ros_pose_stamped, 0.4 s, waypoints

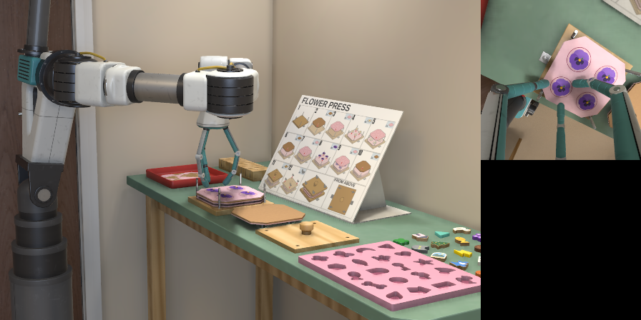R 426 -176 62, 0 0 -100, 0 -100 0, 50, tips 0 -32 199, 27 16 199, -27 16 199. Base. Camera -489 -1997 518, 47 86 -19, 88 -48 0
pose: {position: {x: 0.4257, y: -0.1758, z: 0.0618}, orientation: {x: 1.000, y: -0.002, z: 0.000, w: 0.001}}
gripper: {position: 0.0498}
thumb: {thumb_x: 0.0000, thumb_y: -0.0316, thumb_z: 0.1995}
index: {index_x: 0.0266, index_y: 0.0156, index_z: 0.1994}
middle: {middle_x: -0.0272, middle_y: 0.0157, middle_z: 0.1995}
base: {forward: 0.0000, left: 0.0000, turn_left: 0.000}

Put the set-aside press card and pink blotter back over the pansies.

pose: {position: {x: 0.4323, y: -0.2174, z: 0.0945}, orientation: {x: 1.000, y: -0.002, z: -0.001, w: 0.001}}
gripper: {position: 0.0777}
thumb: {thumb_x: 0.0000, thumb_y: -0.0473, thumb_z: 0.1995}
index: {index_x: 0.0410, index_y: 0.0235, index_z: 0.1994}
middle: {middle_x: -0.0411, middle_y: 0.0235, middle_z: 0.1995}
base: {forward: 0.0000, left: 0.0005, turn_left: 0.000}
